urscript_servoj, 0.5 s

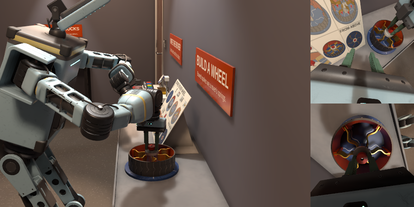R joints 83 36 -74 102 -110 94 165, 472 -164 96, 0 0 -100, -98 21 0, 30. L joints 95 44 -97 135 -149 60 64, 423 62 158, 54 -46 -70, -64 -76 1, 44. Torso joints 467. Camera 496 -1443 630, -1 96 -27, 100 1 0
servoj([1.4537, 0.6253, -1.2911, 1.7755, -1.9191, 1.6473, 2.8715]) # right
rq_move(186) # right
servoj([1.6509, 0.7752, -1.6930, 2.3515, -2.6012, 1.0454, 1.1253]) # left
rq_move(153) # left
set_torso([0.467])

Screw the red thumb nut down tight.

servoj([1.4543, 0.6249, -1.2910, 1.7735, -1.9180, 1.6496, 2.8735]) # right
rq_move(151) # right
